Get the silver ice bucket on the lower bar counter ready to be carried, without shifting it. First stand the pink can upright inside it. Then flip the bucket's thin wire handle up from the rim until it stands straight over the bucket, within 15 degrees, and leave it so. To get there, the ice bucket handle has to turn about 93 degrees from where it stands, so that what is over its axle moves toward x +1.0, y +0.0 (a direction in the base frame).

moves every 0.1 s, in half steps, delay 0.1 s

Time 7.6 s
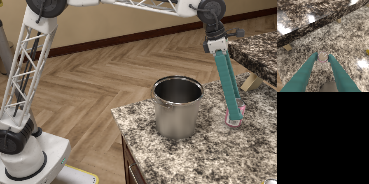C535 R592663446535593489468500405065e426551463

R496480500
R492458499
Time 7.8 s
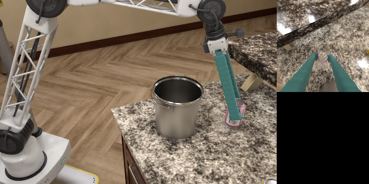C535 R591662446535593489468500405065e426551463

R482430498
R472416497
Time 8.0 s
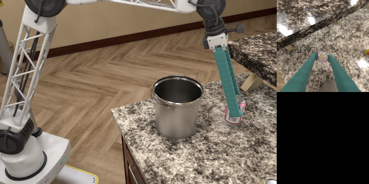C535 R590657446535593489468500405065e425551463

R466404497
R466400497
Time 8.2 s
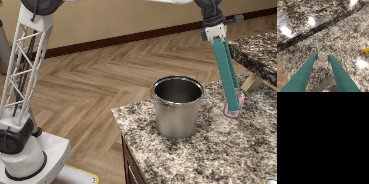C535 R586645446536593489468501405065e420548463

R466400497
R464402497
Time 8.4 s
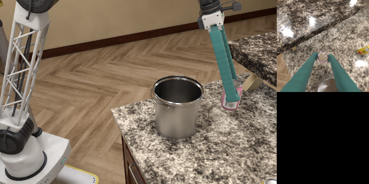C535 R583635446535593489468501405065e417547463

R462402497498502500500
R456404498
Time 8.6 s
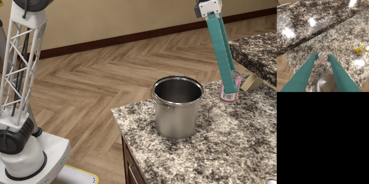C535 R579625445536593488468500405065e414545463

R446414499500502500500
R433424496500502500500
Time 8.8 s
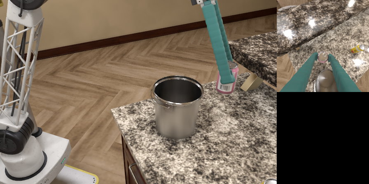C535 R573616445535593488467500406065e410544463

R419440495500502500500
R409462496
